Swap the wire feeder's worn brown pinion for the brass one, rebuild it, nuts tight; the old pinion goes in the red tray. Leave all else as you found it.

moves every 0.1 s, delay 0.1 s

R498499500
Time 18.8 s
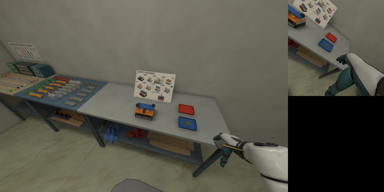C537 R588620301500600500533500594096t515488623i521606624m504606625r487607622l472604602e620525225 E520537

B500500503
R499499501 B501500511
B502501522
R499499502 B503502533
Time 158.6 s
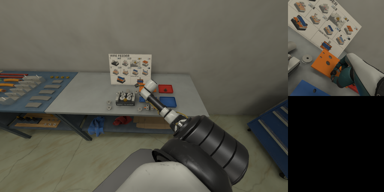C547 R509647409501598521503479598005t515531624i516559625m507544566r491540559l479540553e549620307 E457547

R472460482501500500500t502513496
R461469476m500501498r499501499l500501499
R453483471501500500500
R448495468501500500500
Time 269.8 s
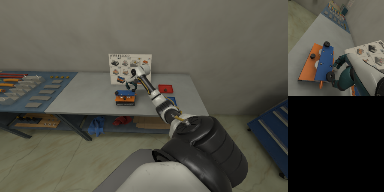C547 R474640400500600500407500537041t507519624i524575625m507574625r490540566l479539560e530610323 E457547

Rt508497501
Rt508501500
R500498499t505503500
Rt503504499
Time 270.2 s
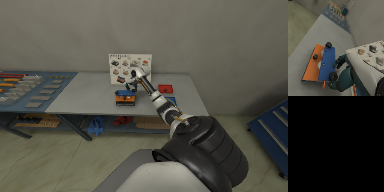C547 R474640398500600500407500537047t515513625i524575625m507574625r490540566l479539560e532611322 E457547

Rt502505499
Rt501506499
R497497496t501507500
R493497492t500507500
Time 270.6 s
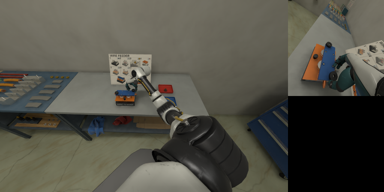C547 R475640398500600500407500537045t517515624i524575625m507574625r490540566l479539560e532611322 E457547

R489498491t501508500
R487498494t501509499
R485498499t501511499
R486498505t500511499
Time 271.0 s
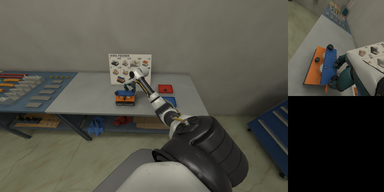C547 R471640396500600500407500537045t517514625i524575625m507574625r490540566l479539560e529612321 E457547

R489498509t498511499
R494498512t496509499
R501498513t494505499
R506499513t494500500
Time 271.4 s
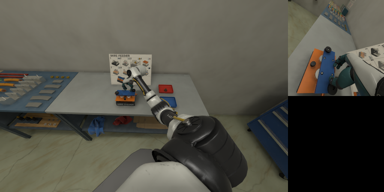C547 R467640400500600500407500537033t518527624i524575625m507575625r490540566l479539560e524611323 E457547

R510499509t496496500
R513499504t496493501
R514499500t496491501
R514499495t498488501
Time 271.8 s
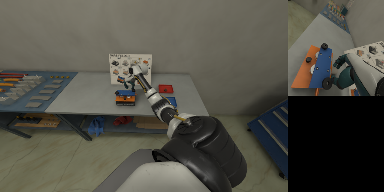C547 R471640403500600500407500537030t513530623i524575625m507574625r490540566l479539560e525608325 E457547

R512499490t500486502
R508500486t502487502
R502499484t505490501
R496498484t507494501
